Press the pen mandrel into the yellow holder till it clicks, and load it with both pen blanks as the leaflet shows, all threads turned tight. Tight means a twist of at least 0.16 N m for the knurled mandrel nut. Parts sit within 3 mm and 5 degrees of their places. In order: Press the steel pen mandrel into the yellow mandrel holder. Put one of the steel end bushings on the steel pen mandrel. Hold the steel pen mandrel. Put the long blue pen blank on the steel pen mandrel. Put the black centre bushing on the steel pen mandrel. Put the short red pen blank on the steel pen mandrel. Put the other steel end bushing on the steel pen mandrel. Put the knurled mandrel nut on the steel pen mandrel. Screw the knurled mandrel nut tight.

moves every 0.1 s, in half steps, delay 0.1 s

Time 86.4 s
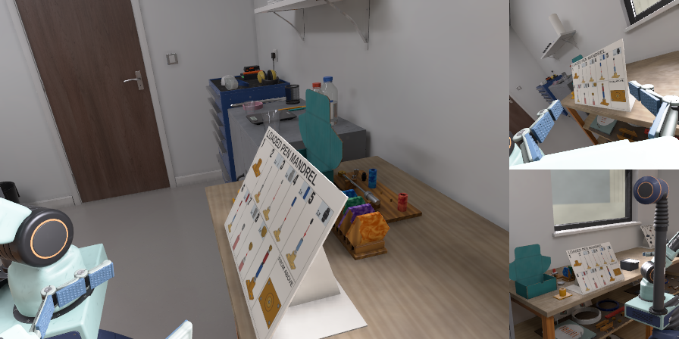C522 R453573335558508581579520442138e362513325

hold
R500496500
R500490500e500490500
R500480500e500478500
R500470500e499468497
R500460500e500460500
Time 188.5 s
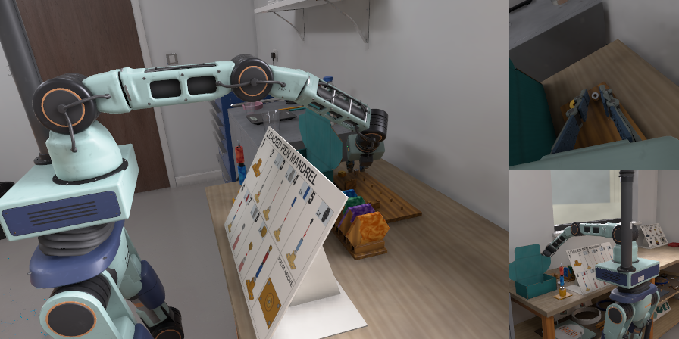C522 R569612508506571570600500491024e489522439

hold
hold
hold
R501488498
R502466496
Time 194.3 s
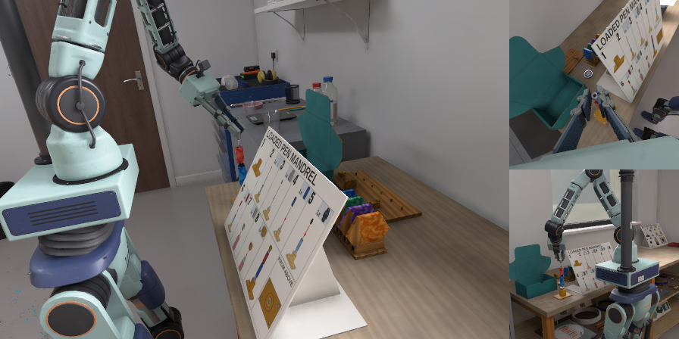C522 R476560480561571464449501414014e429443449

R500510500
hold
hold
R500514500
R500526500
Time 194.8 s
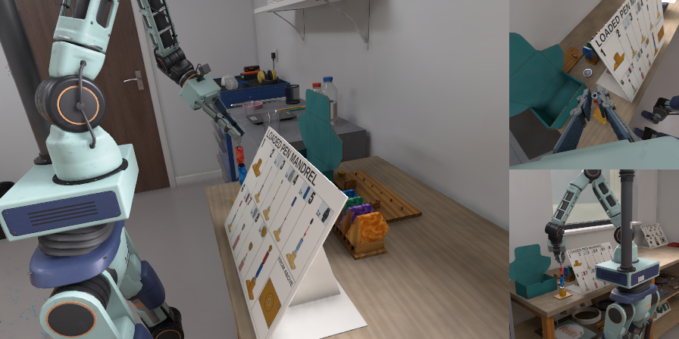C522 R476562479561571464449501414014e430444450

R500528500498500499500
R500522500
R500514500
hold
R501504498501500503500
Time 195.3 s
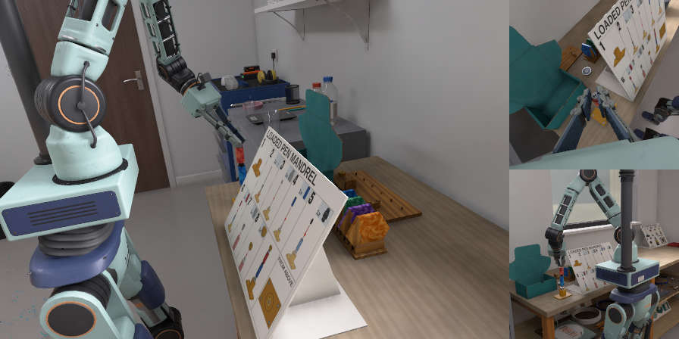C522 R476568480561570464449500414014e434447455

hold
hold
R500504500500500500515
hold
hold
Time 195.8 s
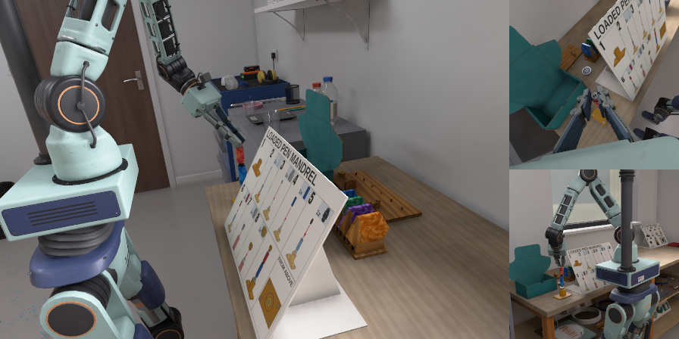C522 R476568480561570464449500414015e434447454

hold
R497498501
R478488511
R461474522497500501500
R463456523488492496500
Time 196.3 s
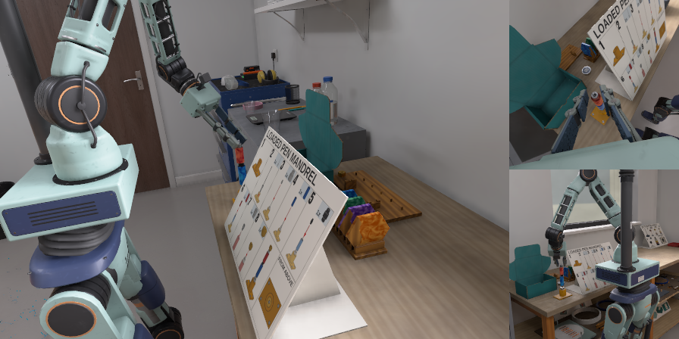C522 R474567480561571464449500414029e433446454

R479446514480486491510
R503448499476482490500
R519454490472480489500e496500498
R527456483470480489500e499500497
R532458483473478488500
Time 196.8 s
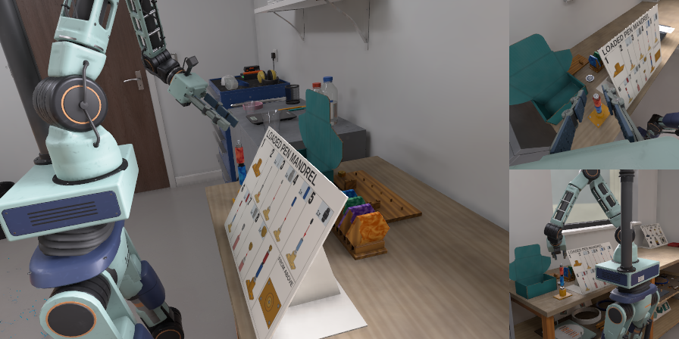C522 R471554483570559461460487409039e428445455

R540462485473474490500
R552470483475472496500
R567480481479470500500
R577488482483468502500
R582498482487468507500
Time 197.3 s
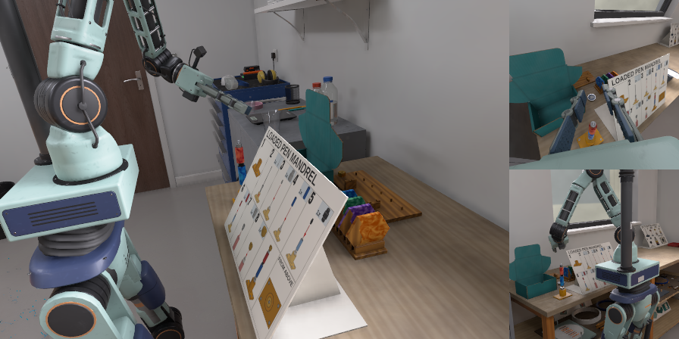C522 R484545478582546467482467407039e426442449

R586506482490466510500
R589508482489464512500
R588508483489464512500
R590506484491466513500
R588506483492466514500
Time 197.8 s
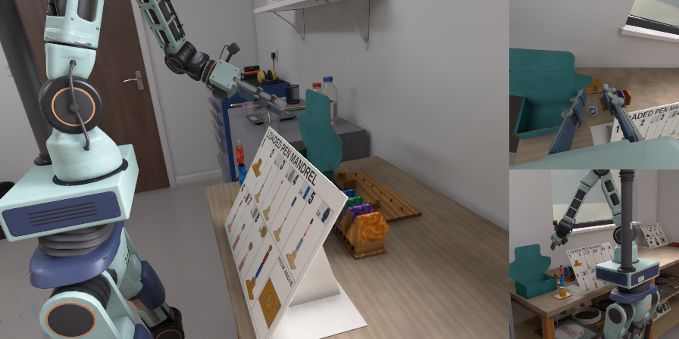C522 R505546474585551486511457411039e426438437

R589506482491464513500
R589508482492464511500
R589508482492466511500
R591506483491466513500
R589508482491466513500
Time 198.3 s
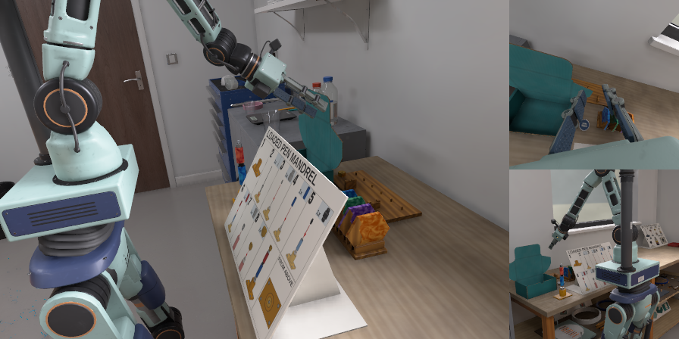C522 R531549468578562508546452425039e431438429

R591508483491466513500
R584514491491466513500
R581518498492466516500
R575528508491468518500
R567536520492470519500
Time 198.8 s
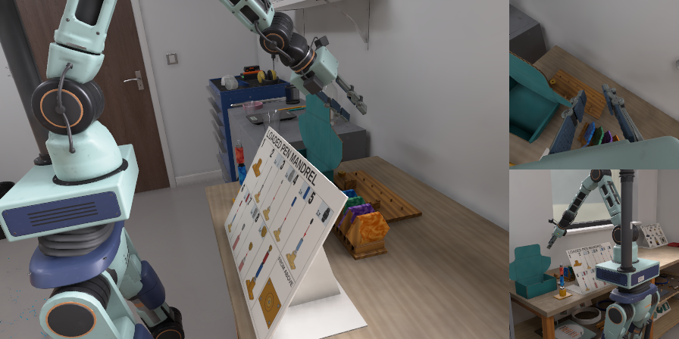C522 R554553465563573524573454449039e445445427

R557548530491472520500
R549556535492474523500
R544562546492474523500
R537566549494476524500
R528570553497474523500
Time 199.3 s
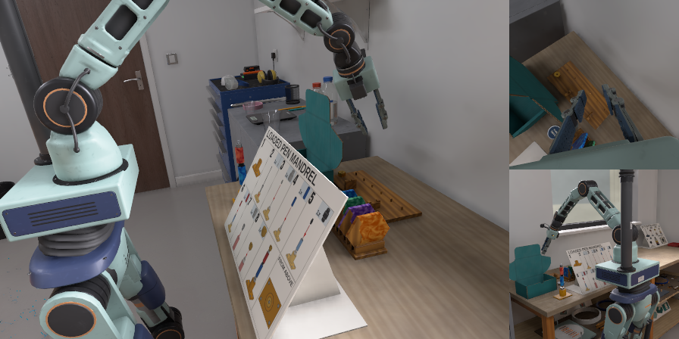C522 R569566473538587531592469475039e467464437

R517572557502472522500
R500572559509472521500
R485572562516474517500
R469566563522476514500
R456564561526476511500
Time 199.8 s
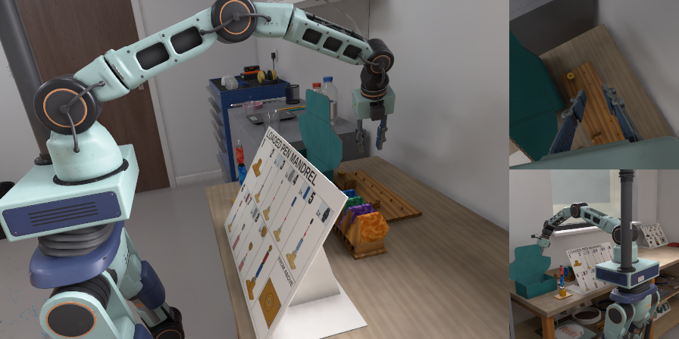C522 R572586488509591540600490499039e484495441

R454560557527478510500
R454554553526482511500
R463542539520486509500
R478526524513492505500
R487514516510496503500
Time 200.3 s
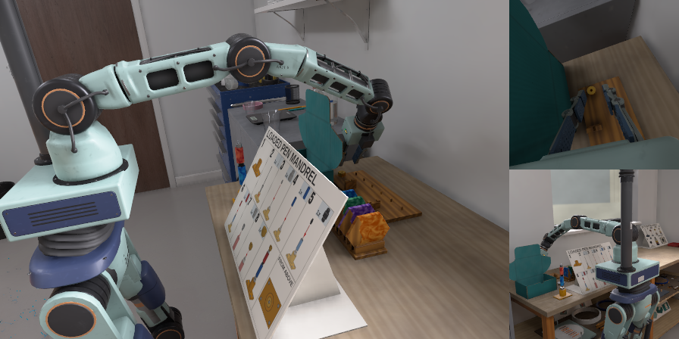C522 R560602503491581559599499517039e488512438

R494510508
R496504503502498501500
hold
hold
hold
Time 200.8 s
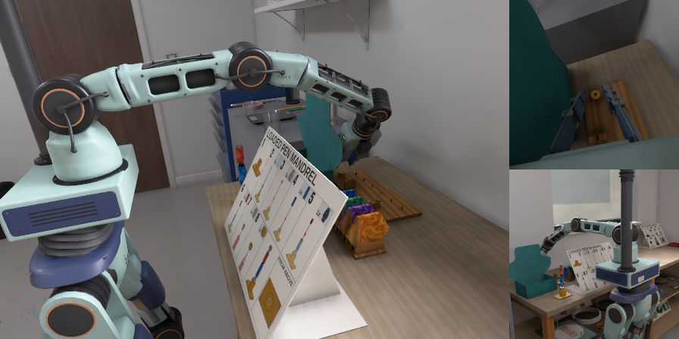C522 R558604505488578562598500519039e489516438

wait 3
R499518506
R498534512
R497536514
R497526510
R498516508
